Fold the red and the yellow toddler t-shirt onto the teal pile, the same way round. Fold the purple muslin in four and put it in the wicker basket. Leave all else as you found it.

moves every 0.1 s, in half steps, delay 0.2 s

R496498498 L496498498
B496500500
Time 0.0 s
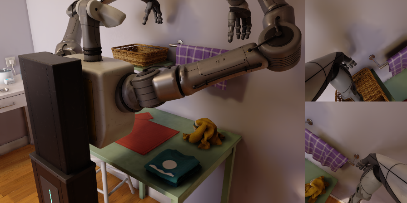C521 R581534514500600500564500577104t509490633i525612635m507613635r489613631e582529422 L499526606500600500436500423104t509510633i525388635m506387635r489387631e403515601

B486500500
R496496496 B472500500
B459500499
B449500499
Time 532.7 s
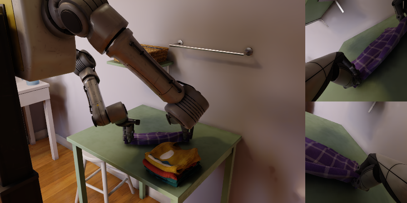C521 R539658531501600507516493598000t517543635i526553636m508553637r489551631e522573424 L470658525501600507483507402000t518454635i525443636m505447637r489449631e413570554

Rt504532485 Lt504469485
Rt504532485 Lt504469485
Rt504532485 Lt504469485
R496498498t503527488i495485494m498492495r500503501 L496498498t503474488i496517493m501508495r500497501
R495498494t500508495i498502499m499508499r500508500 L496498496t500494496i499498500m502493499r500488501
R497498492t497484500i498520501m499517499r500526501 L497498494t497518500i500484500m502478499r500478501
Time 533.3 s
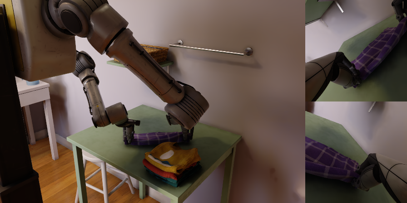C521 R539658531501600507516493598000t517543635i526553636m508553637r489551631e522573424 L471658524501600507483507402000t518454635i525443636m505447637r489449631e412571553

R497496492t496475500i497528500m499525500r500527500 L497498492t496526500i499480499m501476500r500477500
R497496494t496475501i498524500m499519500 L497498492t495527500i499480499m500484499r500486499
R497498494t498488499i499512499m500512499r500508499 L495500492t498513500i499487499m500490500r500491499
R495498494t500497500 L495500494r500494499
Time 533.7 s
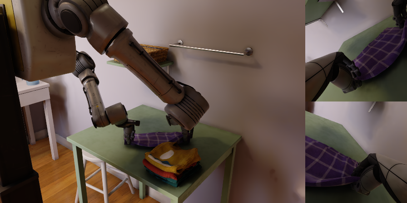C521 R539658530501600507516493598023t515531634i526570636m507570636r489574632e522573423 L470658523501600507483507402022t516468634i526431636m507428636r489428632e412571553

R495498494 L497498494i500498500m500497500
R497498492 L497498494
R497498492 L497498494
R495498492 L497498494
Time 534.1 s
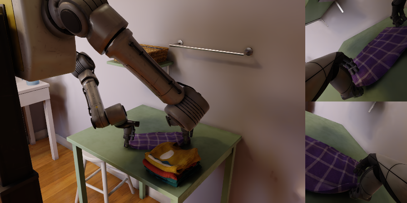C521 R539658529501600507516493598047t513519634i525582635m507582635r489582631e521573422 L470658522501600507483507402046t513481634i525418635m507418636r489419631e412572552

R495498494 L497498492
R495498494 L495498492
R495498492 L495498494
R497498492 L497498494
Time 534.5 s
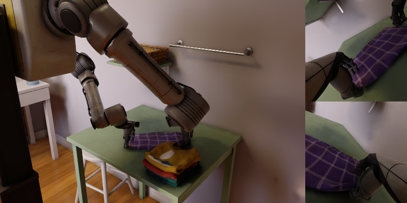C521 R538658527501600507516493598047t513519634i525582635m507582635r489582631e521573420 L470658521501600507483507402046t513481634i525418636m507419635r489418631e412573551

R497496494 L497498492
R498496496
hold
R496498498
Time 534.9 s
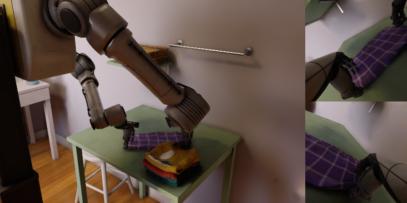C521 R538658526501600507516493598047t513519634i525582635m507582635r489582631e521573419 L470658519501600507483507402046t513481634i525418636m507419635r489418631e412573550

hold
hold
hold
R500486498500502500500t500503499r500498500 L498488496t500501500i500498500m500498500r500498500
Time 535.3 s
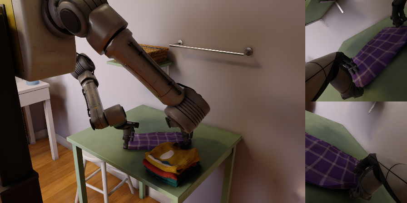C521 R538658525501600507516493598047t513519634i525582635m507582635r489582631e521573418 L470658519501600507483507402046t513481634i525418636m507419635r489418631e412573550

R500474498500506500500t500502499i500499500m500499500r500499500e508490495 L495474494500504500500
R497460494498508498500t500501500 L495460494498508500500i500499500
R495450492498510498500 L498452496498510500500t500501500e507472529
R493458493498514500500i500499500 L498460500498518500500e509470531
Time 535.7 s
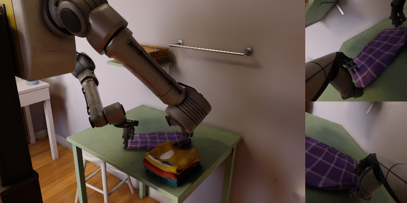C521 R538655525501600506519493598044t514521634i525582635m507581635r489581631e522572417 L469654518501600506481507402048t513481634i525416636m507417635r489416631e412572551

R491472495498518502500 L498474502498524500500e507470531
R490482497498522500500 L501484508498528500500
R488488499500522500500 L503488512500532500500
R486490500500522500500 L506490517500534502500
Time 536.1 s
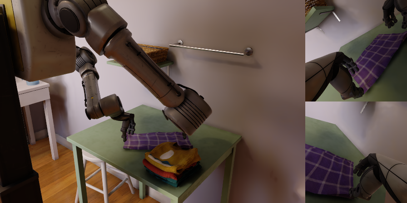C521 R537647524501600505530495595044t514521634i525581635m507581635r489581631e521572413 L470647518502600505467505406049t513482634i525416636m507417635r489416631e414567558

R484490500500522500500 L508492521500532502500
R482488502500524498500 L511490525498532500500e504456536
R480490502498524498500 L511490527498532498500e502452538
R476490503498522500500 L512492533498532500500e500452536
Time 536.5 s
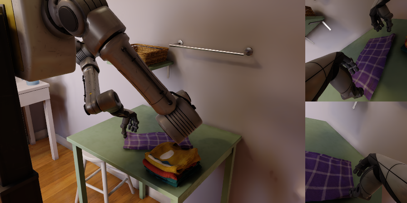C521 R535645524502600505546495589044t514521634i525581635m507581635r489581631e515578412 L472646522502600505445505416049t513482634i525416636m507417635r489416631e414560564

R476490503500522500500 L514492535498532500500e496456535
R474490503500522500500 L516490538500532500500e494456535
R474490503500522500500 L518490538500532500500e494456533
R472492503498522500500 L519492540498532500500e491456531
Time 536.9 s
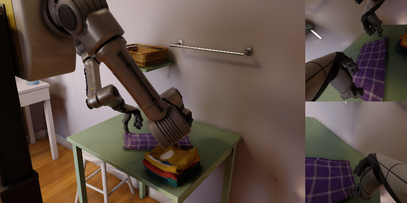C521 R531643524502600504559496581044t514521634i525581635m507581635r489581631e508583414 L475644528503600503429504430049t513482634i525416636m507417635r489416631e414550572

R472492503498522500500 L519494542498532500500e489458529
R474492505498520498500 L516494538498528500500e490464523
R478492504500516498500 L514494533498522498500e492472519
R482494502500512500500 L511494525500518498500
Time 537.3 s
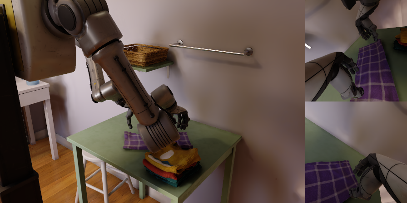C521 R525642525502600503573496569044t514521634i525581635m507581635r489581631e501589417 L480643537503600502413503451049t513482634i525417636m507417635r489416631e413540579

R486496500500510500500 L506496517500512500500
L503496508500506500500
hold
hold
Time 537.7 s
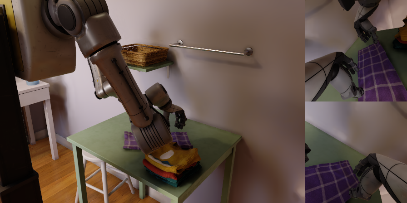C521 R522641526503600503578496562044t514521634i525581635m507581635r489581631e496592419 L482642542503600501408503462049t513482634i525416636m507417635r489416631e412536582

hold
Le468530505
Le440560507
Le428574502
Le429578494
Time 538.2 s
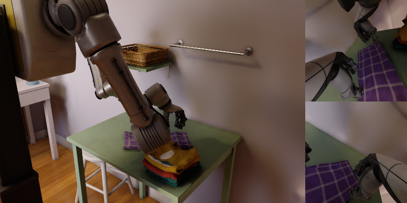C521 R522641525503600503578496562044t514521634i525581635m507581635r489581631e496592419 L482642542503600501408504462049t513482634i525416636m507417635r489416631e409538582

Le430580486
Le433578477
L500500498e438578467
Le448568465
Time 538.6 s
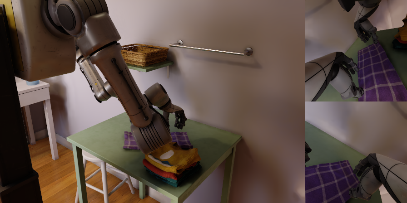C521 R522641525503600503578496562044t514521634i525581635m507581635r489581631e496592419 L482642542503600501408503462049t513482634i525416636m507417635r489416631e394553582

hold
hold
hold
hold
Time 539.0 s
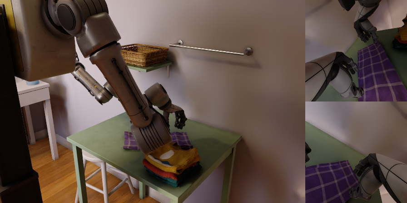C521 R522641525503600503578496562044t514521634i525581635m507581635r489581631e496592419 L482642542503600501408503462049t513482634i525417636m507417635r489416631e384566576

L498498500
L498498498e484520486
Le466550464
Le456568445
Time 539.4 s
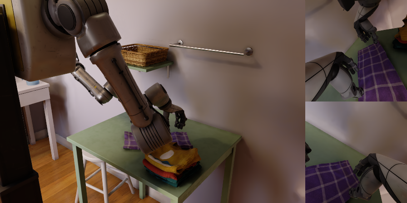C521 R522641526503600503578496562044t514521634i525581635m507581635r489581631e496592419 L482642542503600501408504462049t513482634i525417636m507417635r489416631e384566576

Le457572434
Le462570426
Le467566419
Le474560412
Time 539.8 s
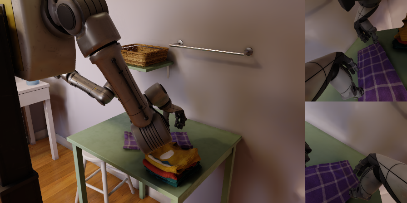C521 R522641525503600503578496562044t514521634i525581635m507581635r489581631e496592419 L482642542503600501408503462049t513482634i525416636m507417635r489416631e376578566

Le482556409
Le491536435
hold
hold
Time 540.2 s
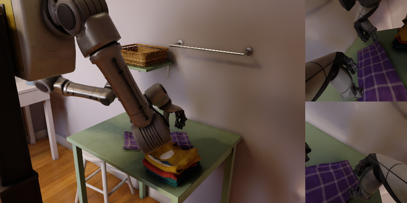C521 R522641525503600503578496562044t514521634i525581635m507581635r489581631e496592419 L482642542503600501408503462049t513482634i525416636m507417635r489416631e370591548

L498498500
hold
R496498498t500498500i500502500m500502500r500503500 L498498500500502500500t500502500i500498500m500498500r500498500
R492498497500502500500t499494500i500506500m500506500r500506500 L505500506500506500500t499505500i500495500m500495500r500495500
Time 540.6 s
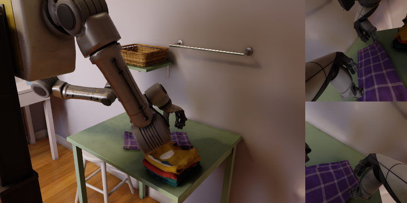C521 R522641526503600503578496562044t514521634i525581635m507581635r489581631e496592420 L482642542503600501408503462049t513482634i525417636m507417635r489416631e369593544

R486500498500506500500r500506500 L509502513500512500500
R480502498500510500500 L516504518500520500500
R473504497498512500500 L521506522500526500500
R473504497500512500500 L523504522500528498500
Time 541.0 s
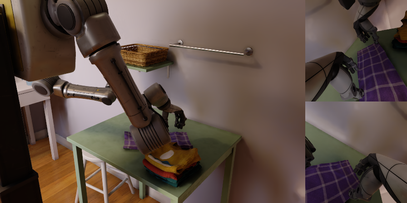C521 R521641525503600503579496561051t513517634i525584635m507585635r489585631e495592420 L483642543503600501406503465056t513485634i525413636m507413635r489413631e370592547

R473504495500512500500 L521504522500528498500
R475506493500512500500 L522504520498526500500
R477508494500512498500 L520506518498526500500
R479510494500512498500 L520506516500528500500
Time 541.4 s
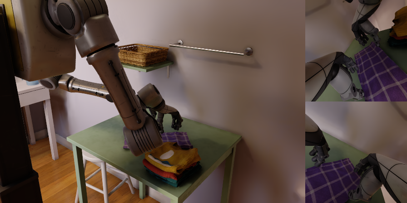C521 R516642525503600502585497553055t513515634i525586635m507587635r489587631e489595421 L488644548504600501401504486059t512487634i525412636m507412635r489411631e374586556

R479510492500512500500 L520504514500526500500
R479512490500510500500e484506504 L526506513500522498500
R477518488500510500500 L530508513500518498500
R477522488500508500500 L533508508500516500500
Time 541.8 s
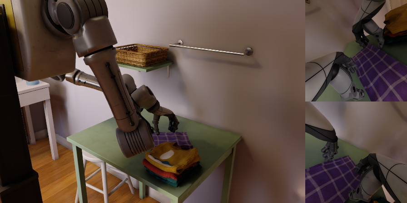C521 R512644523503600502589496545055t513515634i525586635m507587635r489587631e483597422 L493646552503600500400503506059t512487634i525412636m507412635r489411631e381578564

R479524488500508500500 L535508504500516500500
R483528488500510500500 L530510503500518500500
R485532490500510500500 L523508504500518500500
R489534495 L512506501
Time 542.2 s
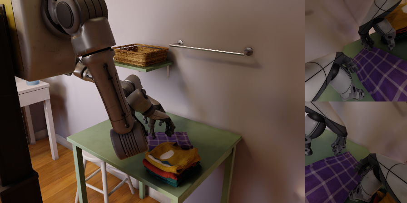C521 R507649521503600502592496539055t513515634i525586635m507587635r489587631e479599421 L500648554503600499402503519059t512487634i525412636m507412635r489411631e391572568

R496536498 L502506500500504500500
R498532498 L498508498
R498526498e505498508 L498504498
R498520500500500500500 L498502498
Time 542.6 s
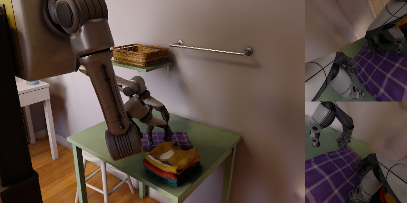C521 R505657520503600502594496535055t513515634i525586635m507587635r489587631e475600422 L504651555503600499404503527059t512487634i525412636m507412635r489411631e397568569

R500512500
R500504500 L498500498
R498502498
hold
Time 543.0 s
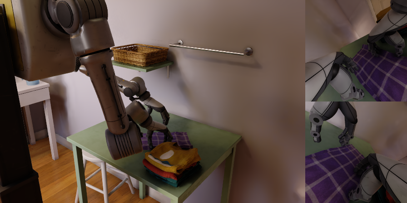C521 R505661520503600501594496535056t513515634i525586635m507587635r489587631e475600423 L504652555503600499404503527059t512487634i525412636m507412635r489411631e398568568

hold
Rt500502500r500499500
Rt501506500i500496500m500496500r500496500
Ri500495500r500495500
Rm500496500r500495500
Rt501504500i500496500m500496500r500495500
Rt501504500i500496500m500496500r500495500
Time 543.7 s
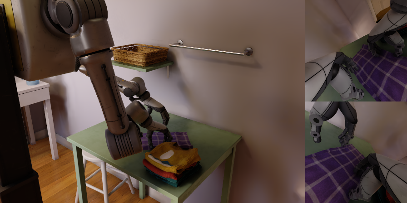C521 R505661520503600501594497535050t513518634i525583635m507584635r489584631e475600423 L504652555503600499404503527059t512487634i525412636m507412635r489411631e398568568

Ri500496500m500496500r500495500
Rt501504500i500496500m500496500r500495500
Rt501505500i500496500m500496500r500495500
Ri500496500m500496500r500495500
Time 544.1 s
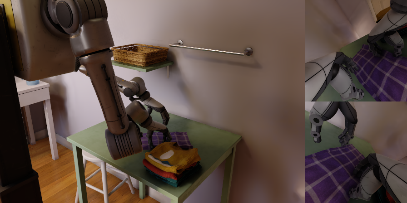C521 R505661520503600501594497535043t514520634i525578635m507579635r489578631e475600423 L504652555503600499404503527059t512487634i525412636m507412635r489411631e398568568

Rt501505500i500496500m500496500r500495500
Rt501505500i500496500m500496500r500495500
Rt501505500i500496500m500496500r500495500
Rt501505500i500496500m500496500r500495500
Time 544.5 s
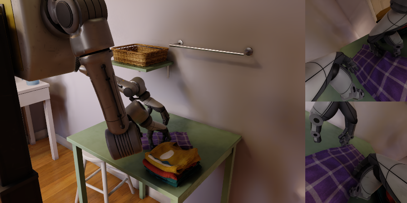C521 R505661520503600501594497535034t514523634i525573635m507574635r489571631e475600423 L504652555503600499404503527059t512487634i525412636m507412635r489411631e398568568

Rt501506500i500496500m500496500r500495500
Rt501506500i500496500m500496500r500495500
Rt501506500i500496500m500496500r500495500
Rt501506500i500496500m500496500r500495500
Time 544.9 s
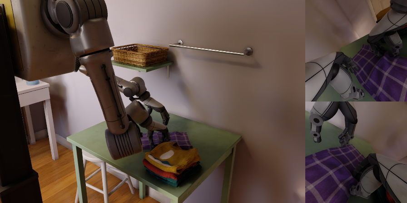C521 R505661520503600501594497535025t515527634i525568635m507569635r489565631e475600423 L504652555503600499404503527059t512487634i525412636m507412635r489411631e398568568

Rt501506500i500495500m500496500r500495500
Rt501506500i500495500m500495500r500495500
Rt501506500i500495500m500495500r500495500
Rt501507500i500495500m500495500r500495500
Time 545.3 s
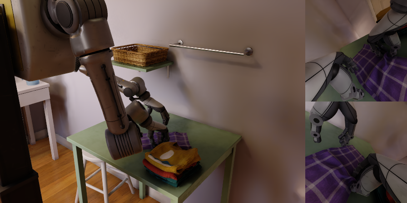C521 R505661520503600501594497535015t516533635i525564635m507564635r489559631e475600423 L504652555503600499404503527059t512487634i525412636m507412635r489411631e398568568

Rt501507500i500494500m500495500r500496500
Rt501508500i500494500m500495500
Rt501509499i500493499m500494500
Rt501504498m500494499
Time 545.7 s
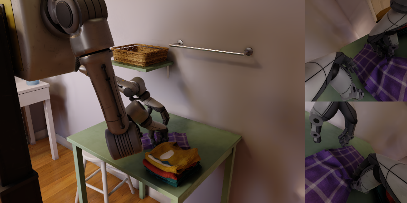C521 R505661520503600501594496535004t516538635i525558636m507559636r489553632e475600423 L504652555503600499404503527059t512487634i525412636m507412635r489411631e398568568

R500504498t502514496i498493498m500496498
Rt503527491i496488495m499493496
Rt505537485i495483493m499491495
Rt505538484i495481492m499490495
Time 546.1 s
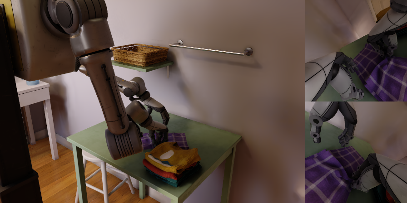C521 R505661520503600502594496535001t516538636i526554636m507555636r489551632e475600423 L504652555503600499404503527059t512487634i525412636m507412635r489411631e398568568

Rt505537484
Rt505537484
Rt505537484
Rt505537483
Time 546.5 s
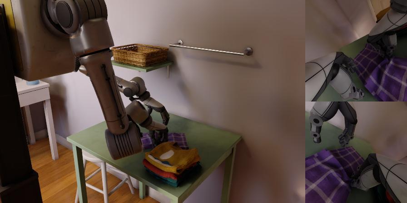C521 R505661520503600502594496535000t517540636i525554636m507556636r489551632e475600423 L504652555503600499404503527059t512487634i525412636m507412635r489411631e398568568

Rt505537483
Rt505537483
Rt505537483
Rt505537483
Rt505537484
Rt505537484
Rt505537483
Rt505537483
Rt505537483
Rt505537483
Rt505537483
Rt505537483
Rt505537483
Rt505537483
Rt505537483
Rt505537483
Rt505537483
Rt505537483
Rt505537483
Rt505537483
Rt505537483 L498498496498498500500
Rt505537483 L497500492494494501500
Rt505537484 L495502490490488499500
Rt505537483 L494504487486486500500
Rt505537483 L493504487484484502500
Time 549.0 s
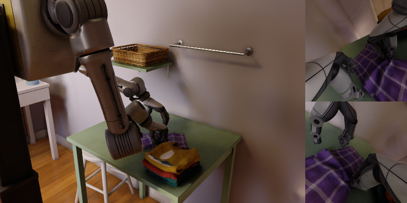C521 R505661520503600501594496535000t517540636i525554636m507556636r489551632e475600423 L503652554503600496403504524059t512487634i525412636m507412635r489411631e397569568

Rt505537483 L493508487484484502500
Rt505537483 L495508490484484500500
Rt505537483 L495508492484484500500
Rt505537483 L495514492486486502500
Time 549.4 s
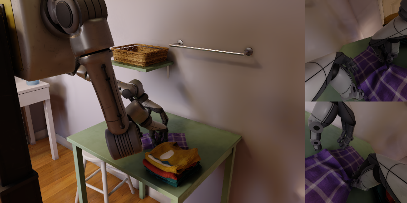C521 R505661520503600501594496535000t517540636i525554636m507556636r489551632e475600423 L502653551503599485401505512059t512487634i525412636m507412635r489411631e395572565

Rt505537484 L497522490
Rt505537483 L497526492498498500500
Rt505537483 L497524494
Rt505537483 L498518496
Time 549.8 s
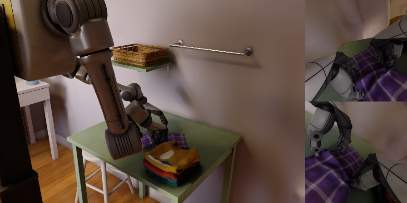C521 R505661520504600501594496535000t517540636i525554636m507556636r489551632e475600423 L502656549504597477400505504059t512487634i525412636m507412635r489411631e394575563

Rt505537483 L498512498
Rt505537483 L498506500
Rt505537483
Rt505537483
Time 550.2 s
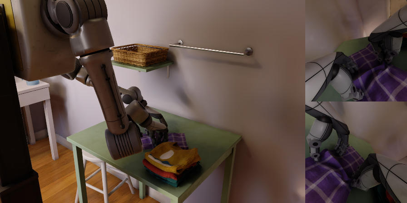C521 R505661520504600502594496535000t517540636i525554636m507556636r489551632e475600423 L502661548504597477400505504059t512487634i525412636m507412635r489411631e395576560

Rt505537483
Rt505537483 Lt500498500i500501500m500501500r500501500
Rt505537483 L500502498500500500500t501495500i500504500m500504500r500504500
Rt505537483 L500504498500500502500t501494500i500505500m500505500r500505500
Rt505537483 Lt501495500i500505500m500505500r500505500
Rt505537483 Lt501495500i500506500m500505500r500505500
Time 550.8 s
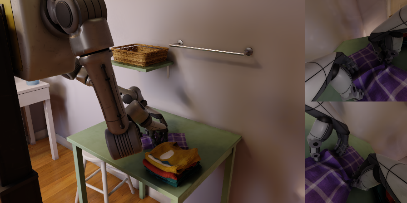C521 R505661520504600502594496535000t517540636i525554636m507556636r489551632e475600423 L502661548504597477400504503057t513486634i525413636m507413635r489413631e395576560

Rt505537483 Li500506500m500505500r500505500
Rt505537483 Lt501496500i500506500m500505500r500504500
Rt505537483 Lt501495500i500506500m500505500r500504500
Rt505537483 Li500506500m500505500r500504500
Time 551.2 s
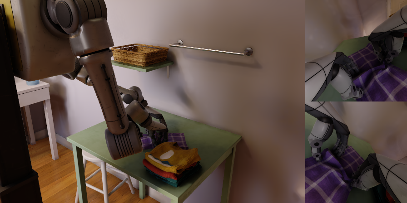C521 R505661520504600502594496535000t517540636i525554636m507556636r489551632e475600423 L502661548502597477400503503045t513482634i525421636m507420635r489420631e396576560

Rt505537483 Lt501495500i500506500m500505500r500504500
Rt505537483 Lt501495500i500506500m500505500r500504500
Rt505537483 Lt501495500i500506500m500505500r500504500
Rt505537483 Lt501495500i500506500m500505500r500504500
